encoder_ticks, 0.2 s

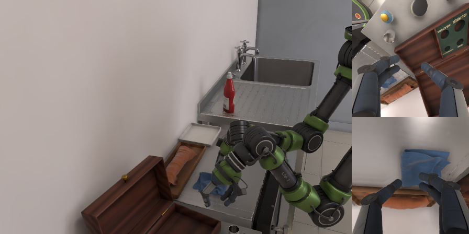R joints -40 31 86 -49 -114 -72, 587 79 63, 35 6 -94, -15 99 1, 34, tips 0 -26 146, 12 25 146, -12 25 146. L joints 21 17 129 -6 -95 -163, 536 392 171, 24 -4 -97, 77 62 17, 43, tips 0 31 145, 12 -30 147, -12 -29 147. Torso joints 599. Base. Camera 413 1146 856, 27 -85 -46, -96 -28 -5
1588,2395,3022,1494,749,1223,34,0,-26,146,12,25,146,-12,25,146,2289,2243,3516,1983,962,198,43,0,31,145,12,-30,147,-12,-29,147,599,0,0,2048

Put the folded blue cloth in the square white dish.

1589,2392,3025,1494,750,1222,34,0,-27,145,12,25,146,-12,25,146,2286,2242,3517,1981,962,200,44,0,31,145,12,-29,147,-12,-29,147,599,0,0,2048
